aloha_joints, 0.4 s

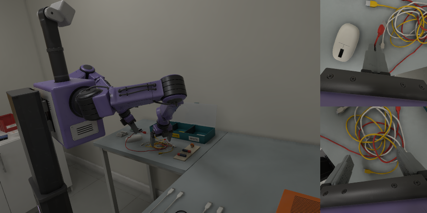R joints 100 44 52 110 86 38 -27, 466 -96 58, 12 44 -89, 97 -26 0, 93. L joints 109 34 51 127 42 65 74, 430 90 88, 37 -9 -93, -20 -98 1, 2. Torso joints 761. Base. Camera -226 -1012 573, 59 76 -26, 76 -64 -12
[1.895, 0.602, 0.888, 2.213, 0.726, 1.129, 1.288, 0.02, 1.750, 0.773, 0.912, 1.926, 1.493, 0.659, -0.463, 0.99, 0.761, 0.000, 0.000, 0.000]

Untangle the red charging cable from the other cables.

[1.923, 0.598, 0.938, 2.291, 0.742, 1.368, 1.570, 0.00, 1.751, 0.773, 0.910, 1.926, 1.492, 0.659, -0.461, 0.99, 0.761, 0.000, 0.000, 0.000]
